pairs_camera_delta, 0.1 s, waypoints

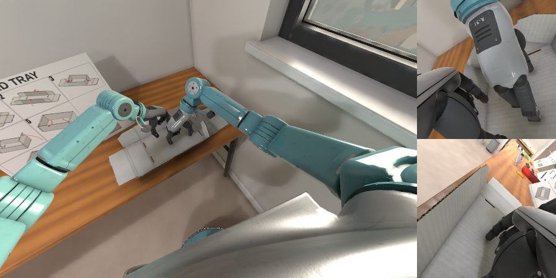R -118 -5 628, 0 57 82, -86 41 -29, 48, tips 17 3 124, 16 90 125, 6 44 74. L -189 -40 610, 0 61 79, -45 71 -54, 37, tips 15 -13 125, 16 -87 126, 6 -43 74. Base. Camera 527, 0 -57 -82

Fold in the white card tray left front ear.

R: position x=+2 y=+8 z=+12 rotation rx=-0.3 ry=+0.4 rz=-0.2 grip=-1 thumb thumb_x=-6 thumb_y=+3 thumb_z=+1 index index_x=-1 index_y=+1 index_z=+1 middle middle_x=+0 middle_y=+0 middle_z=-1 | L: position x=-7 y=-7 z=-53 rotation rx=-3.2 ry=-7.2 rz=-10.2 grip=+10 thumb thumb_x=+1 thumb_y=+9 thumb_z=-1 index index_x=-1 index_y=-2 index_z=-1 middle middle_x=+0 middle_y=+0 middle_z=+0 | base forward=+0 left=+0 turn_left=+0.0
